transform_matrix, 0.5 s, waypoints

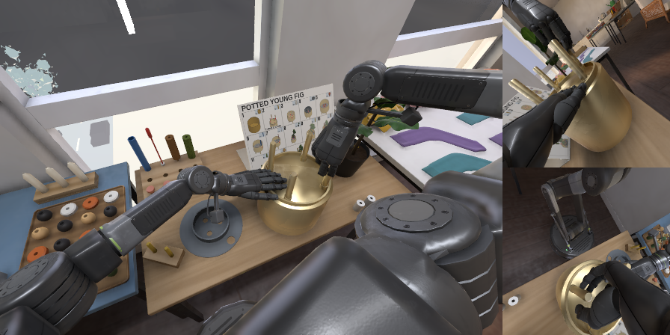R 219 -460 272, 9 -41 -91, -18 89 -42, 27, tips 15 26 124, 24 68 125, 6 68 126, -10 40 66, -21 39 59. L 325 -284 127, -8 -28 -96, 29 91 -29, 30, tips 55 -104 74, 26 -144 96, 4 -153 102, -18 -144 97, -40 -122 86. Base. Head -38 48. Camera 62 -51 687, 51 -41 -75, -62 -79 1
right matrix: -0.980 -0.176 0.089 0.219 -0.197 0.888 -0.415 -0.460 -0.007 -0.424 -0.906 0.272; gripper: 0.027; thumb: 0.015 0.026 0.124; index: 0.024 0.068 0.125; middle: 0.006 0.068 0.126; ring: -0.010 0.040 0.066; little: -0.021 0.039 0.059
left matrix: -0.953 0.291 -0.081 0.325 0.302 0.910 -0.283 -0.284 -0.008 -0.294 -0.956 0.127; gripper: 0.030; thumb: 0.055 -0.104 0.074; index: 0.026 -0.144 0.096; middle: 0.004 -0.153 0.102; ring: -0.018 -0.144 0.097; little: -0.040 -0.122 0.086
base: 0.000 0.000 0.000
head: -0.663 0.837

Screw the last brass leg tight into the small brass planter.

right matrix: -0.295 -0.867 0.401 0.221 -0.956 0.267 -0.125 -0.460 0.001 -0.420 -0.907 0.272; gripper: 0.028; thumb: 0.015 0.025 0.124; index: 0.024 0.067 0.125
left matrix: -0.954 0.291 -0.076 0.326 0.301 0.927 -0.225 -0.281 0.005 -0.238 -0.971 0.116; gripper: 0.016; thumb: 0.049 -0.106 0.074; index: 0.027 -0.146 0.094; middle: 0.007 -0.135 0.118; ring: -0.017 -0.146 0.097; little: -0.040 -0.123 0.085
